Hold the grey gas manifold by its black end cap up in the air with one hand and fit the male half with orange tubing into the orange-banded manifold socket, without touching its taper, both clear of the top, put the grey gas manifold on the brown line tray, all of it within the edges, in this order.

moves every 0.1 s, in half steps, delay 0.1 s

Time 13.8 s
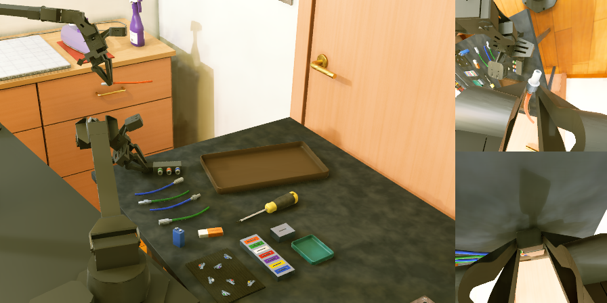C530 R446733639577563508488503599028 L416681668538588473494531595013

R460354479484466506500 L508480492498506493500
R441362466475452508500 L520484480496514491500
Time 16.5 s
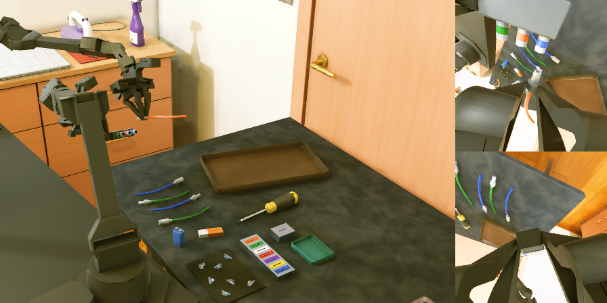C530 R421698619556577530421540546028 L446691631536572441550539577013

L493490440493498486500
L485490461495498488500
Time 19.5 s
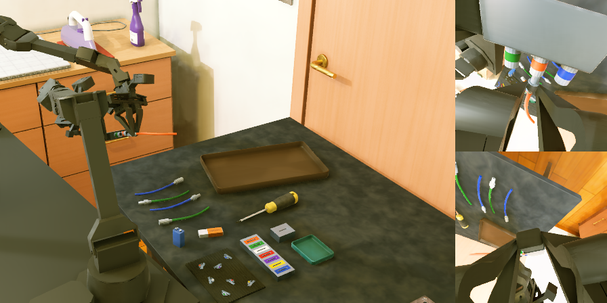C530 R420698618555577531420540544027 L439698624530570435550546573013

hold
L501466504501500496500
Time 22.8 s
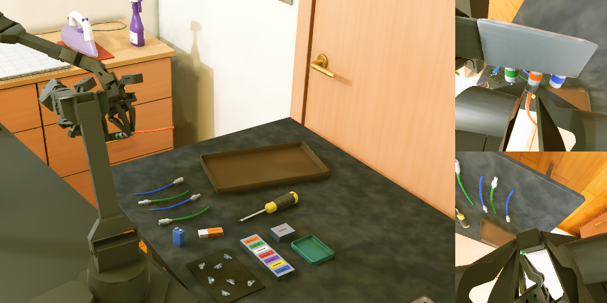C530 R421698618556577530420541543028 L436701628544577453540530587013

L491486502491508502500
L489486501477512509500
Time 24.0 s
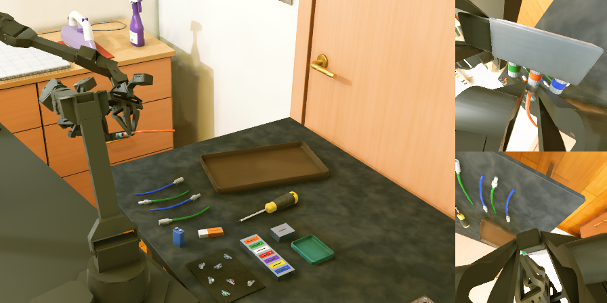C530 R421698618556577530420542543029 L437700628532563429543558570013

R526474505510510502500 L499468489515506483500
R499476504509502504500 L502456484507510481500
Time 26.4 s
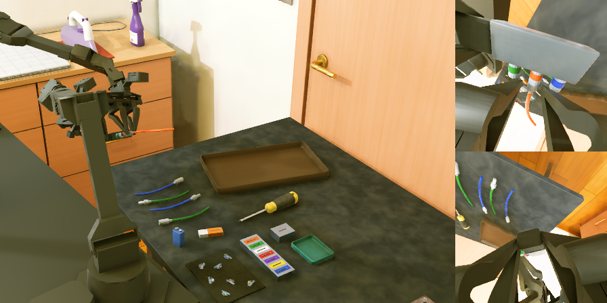C530 R420698618556577530420540544027 L436698627534568435549547574027

R503476505 L481380574
R509474504507498504500 L467372580500500492500
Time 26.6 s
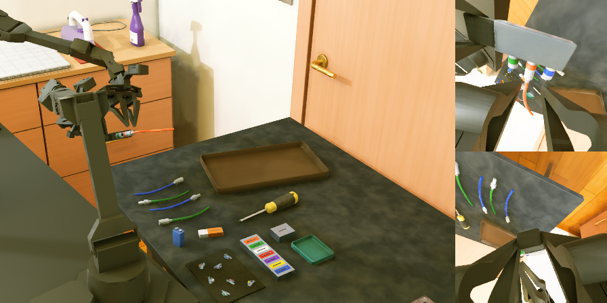C530 R420698618556577530420540544027 L436693632535568435549546574027

R521472505509496504500 L455370586500500492500
R549472509510490509500 L449372586
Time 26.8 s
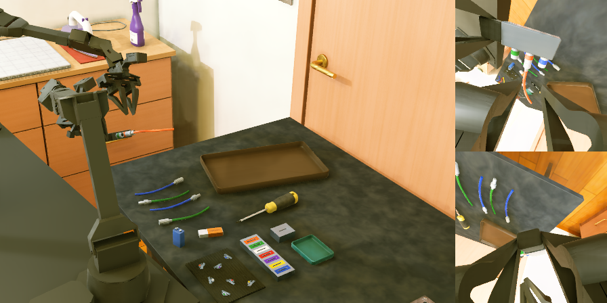C530 R421698618556578530420540544027 L434686638535567435549546574027

R579468512515484512500 L452378581
R611472518518476517500 L459398562500500492500
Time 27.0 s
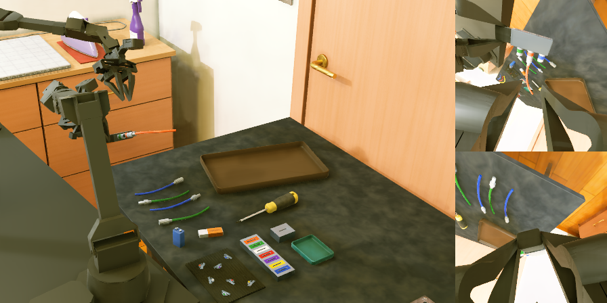C530 R422699618554578531418539542027 L431679645535567435549546574027

R631480519520472520500 L471420540
R640486519522468520500 L483438518
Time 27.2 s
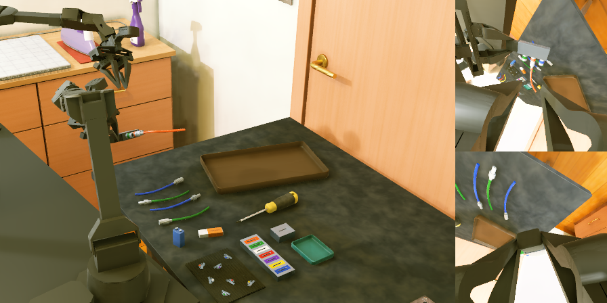C530 R430699619549579536414535538027 L428673652535567435549546574027

R638492519522468520500 L490450506
R632496517520468520500 L494454500
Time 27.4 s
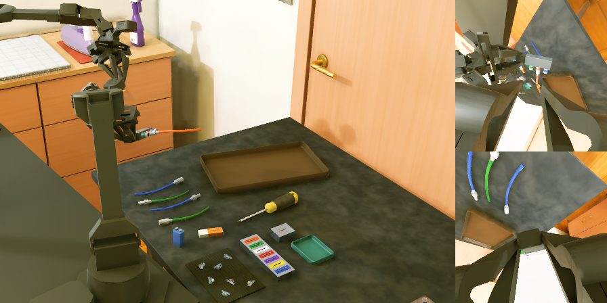C530 R441700621541581543410530531027 L426671654535567435549546574027

R624504515518470519500
R614510515516474519500
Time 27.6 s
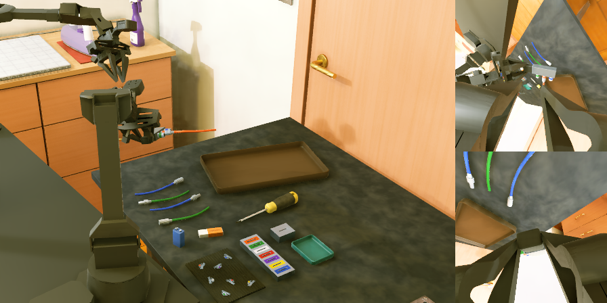C530 R452703622532581549405524522027 L426671654535567435549546574027

R602512514516480517500
R591506517517484515500
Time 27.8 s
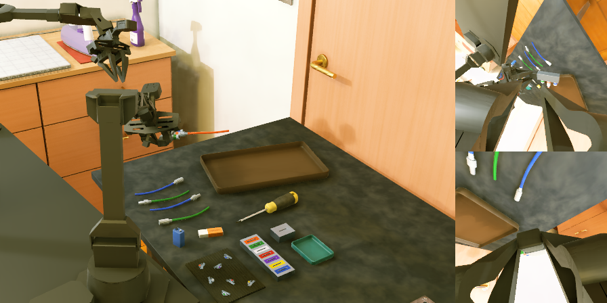C530 R462706623524582553403520513027 L426671654535567435549546574027

R580510517515486514500
R575512515511488515500
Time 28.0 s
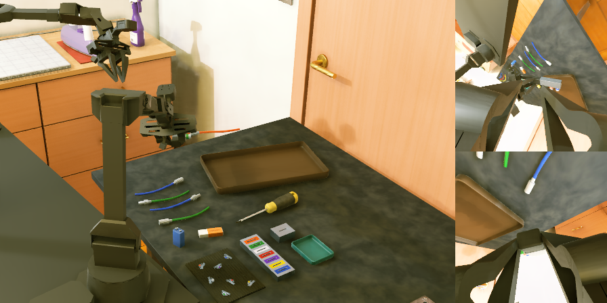C530 R470707624517580557402516507027 L426671654535567435549546574027

R573512515511488515500
R576508518513488516500
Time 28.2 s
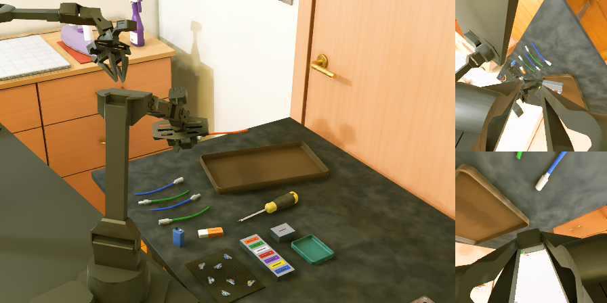C530 R476709624512580559401513502027 L426671654535567435549546574027

R583506521514486516500
R597512523514484518500
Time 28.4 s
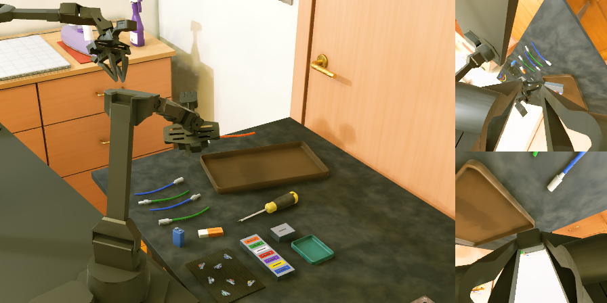C530 R482712625506580560401510496027 L426671654535567435549546574027

R607518525515482520500
R609526524515482520500
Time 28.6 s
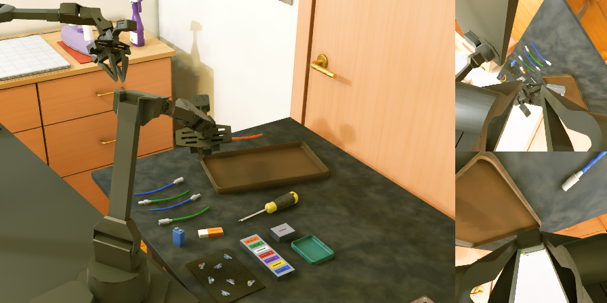C530 R488714626499579562401507490027 L426671654535567435549546574027

R602532522516484517500
R574544517514488512500
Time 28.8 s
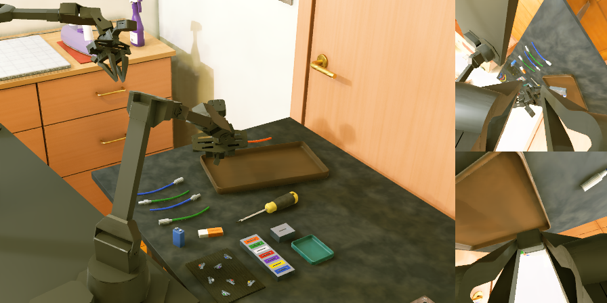C530 R497718627491577563401502484027 L426670654535567435549546574027

R546552512
R524552510
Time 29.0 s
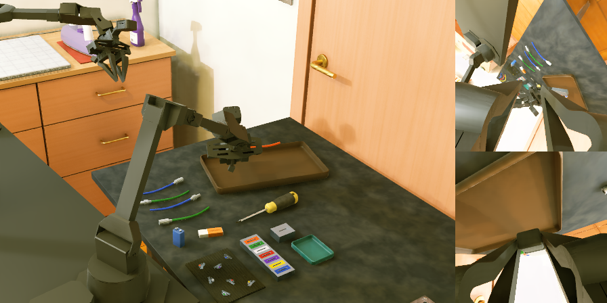C530 R504723628485575565402498480027 L426670654535567435549546574027

R512542511504500501500
R509528513
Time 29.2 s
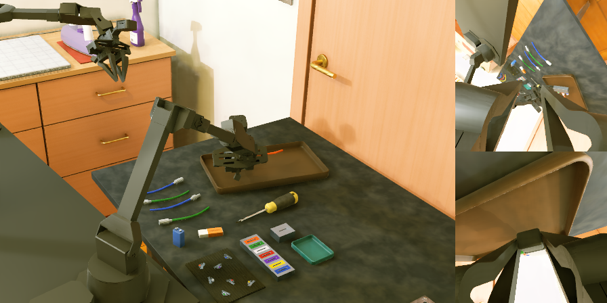C530 R506729627483574565402497479027 L426670654535567435549546574027

R510514511
R509504513
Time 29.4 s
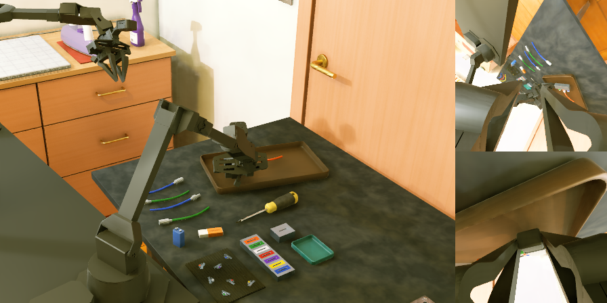C530 R506734627483574565402496479027 L426670654535567435549546574027

R509498513
R510494511
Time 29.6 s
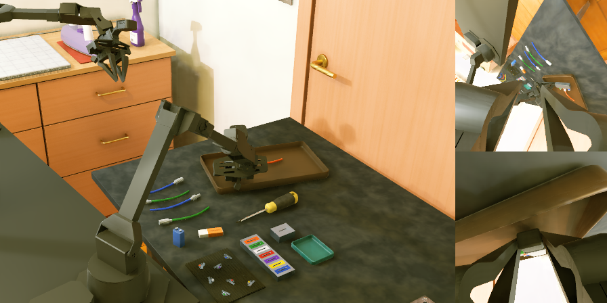C530 R506736627483574565402496479027 L426670654535567435549546574027

hold
R508492508
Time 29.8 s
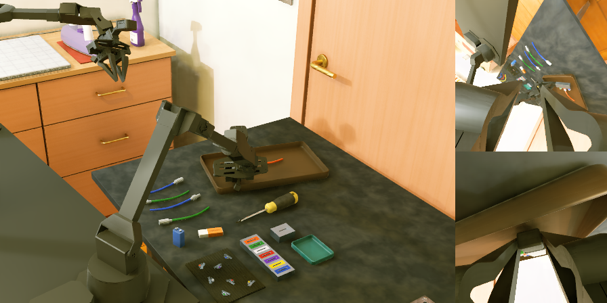C530 R506736628483574565402496479027 L426670654535567435549546574027

hold
hold
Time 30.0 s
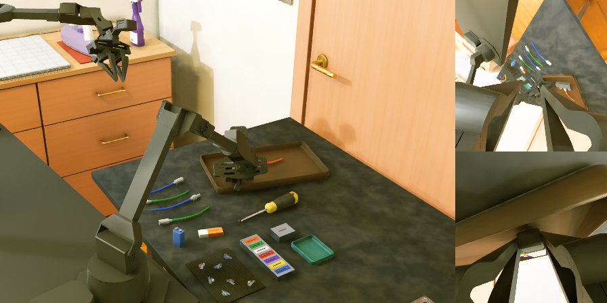C530 R506736628483574565402496479027 L426670654535567435549546574027

R508490508503500497517
hold
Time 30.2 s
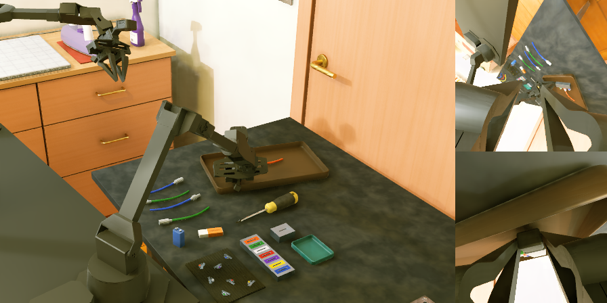C530 R506736628483574565402496479027 L426670654535567435549546574027

hold
hold
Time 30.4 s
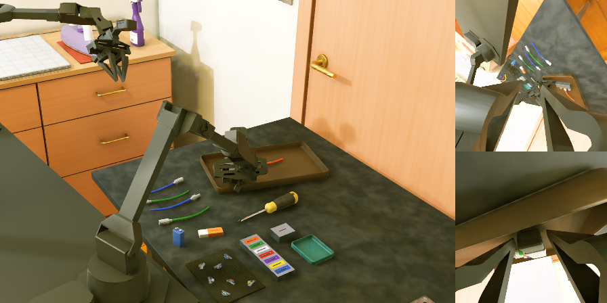C530 R506737628483574565402496479044 L426670654535567435549546574027

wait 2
R510460509505500495500
R512432511506498493500
R512402509508498492500
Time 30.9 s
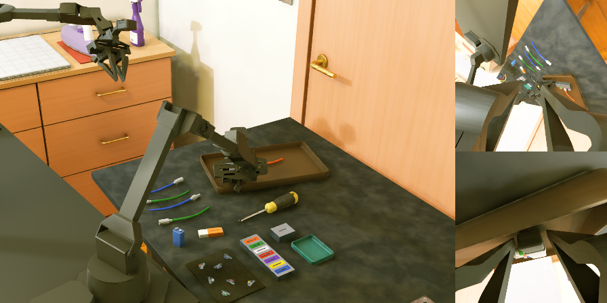C530 R506737628483574565402496479044 L426670654535567435549546574027

R513372507
R506360491511500490500
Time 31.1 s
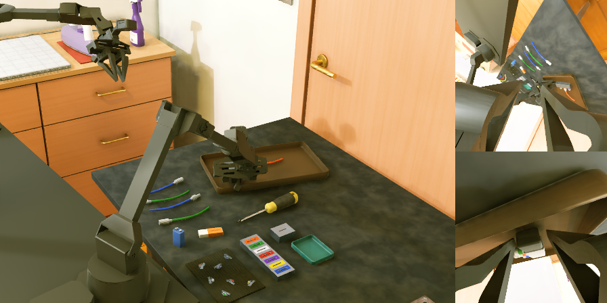C530 R506735627482575564402495478044 L426670654535567435549546574027

R498366468508504494500
R481380437505506495500
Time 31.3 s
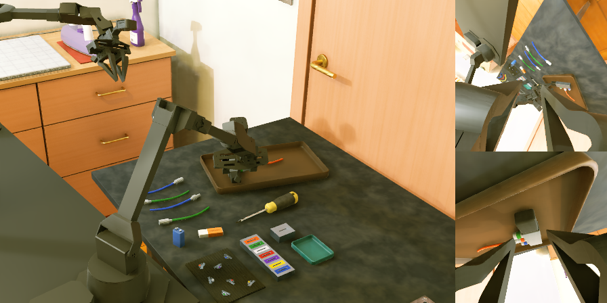C530 R507727627483574565402497478044 L426670654535567435549546574027

R467392413505506497500
R456400400505506497500
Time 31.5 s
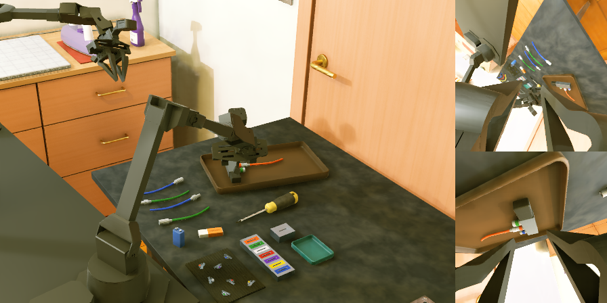C530 R505719623484574566402497480044 L426670654535567435549546574027

R453410401502506499500
R459426417
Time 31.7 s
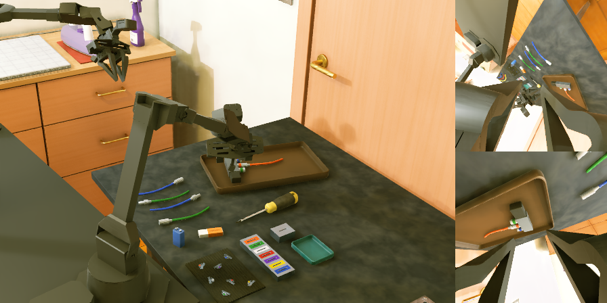C530 R502713615485574566402497481044 L426670654535567435549546574027

R468442440
R482458464
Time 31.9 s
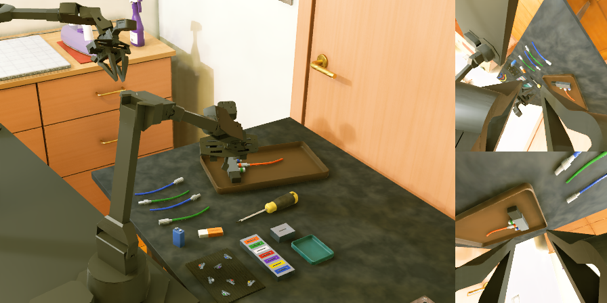C530 R498708608486574566402497483044 L426670654535567435549546574027

hold
hold
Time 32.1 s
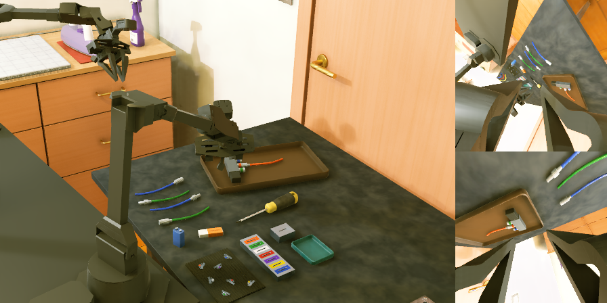C530 R496706604486574565402497483044 L426670654535567435549546574027

hold
hold
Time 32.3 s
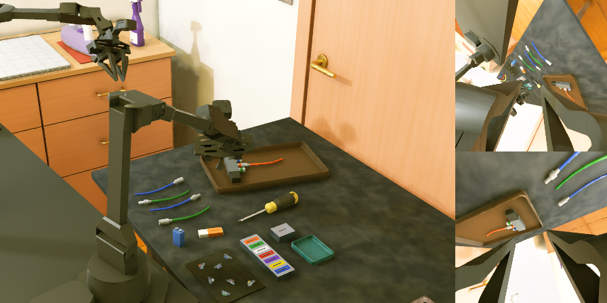C530 R496706603486574565402497483044 L426670654535567435549546574027

hold
hold
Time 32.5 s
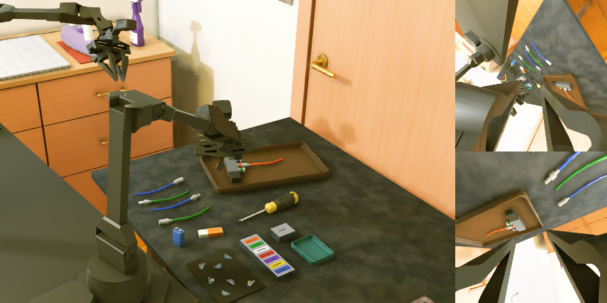C530 R496706603486574565402497483044 L426670654535567435549546574027

hold
hold
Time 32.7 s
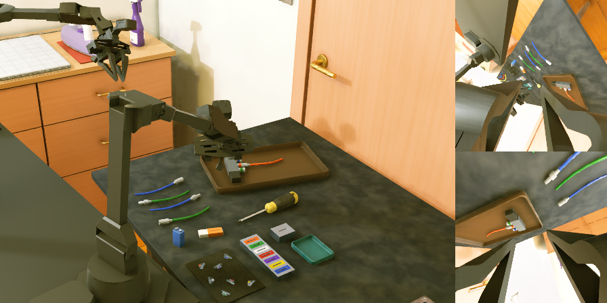C530 R496706603486574565402497483044 L426670654535567435549546574027

hold
hold
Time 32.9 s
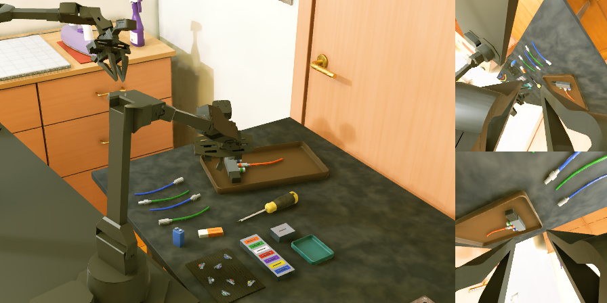C530 R496706603486574565402497483044 L426670654535567435549546574027

hold
hold
hold
hold
hold
hold
hold
hold
hold
hold
hold
hold
hold
hold
hold
hold
hold
hold
hold
hold
hold
hold
hold
hold
hold
hold
hold
hold
hold
hold
hold
hold
R502476500
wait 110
done
